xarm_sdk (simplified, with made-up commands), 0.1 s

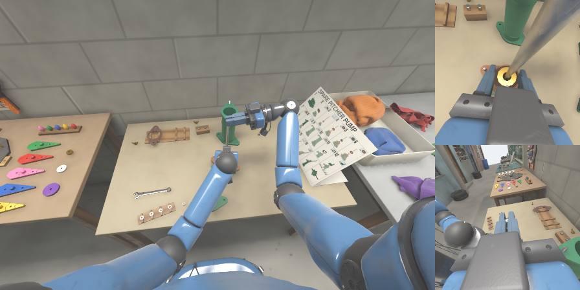R 589 -108 327, 0 99 -17, 100 0 0, 7. L 589 -105 117, 70 -12 -71, -18 -98 0, 50. Base. Camera 106 -9 786, 63 -7 -78, -11 -99 0
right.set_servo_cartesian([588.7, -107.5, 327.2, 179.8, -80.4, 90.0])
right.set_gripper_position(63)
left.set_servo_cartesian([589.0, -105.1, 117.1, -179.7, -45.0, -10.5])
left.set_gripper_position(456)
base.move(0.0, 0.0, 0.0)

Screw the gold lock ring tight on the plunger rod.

right.set_servo_cartesian([589.3, -107.7, 327.2, 178.5, -80.1, 91.3])
right.set_gripper_position(1)
left.set_servo_cartesian([589.8, -104.3, 116.9, -179.7, -45.0, 11.0])
left.set_gripper_position(451)
base.move(-0.2, -0.2, 0.0)
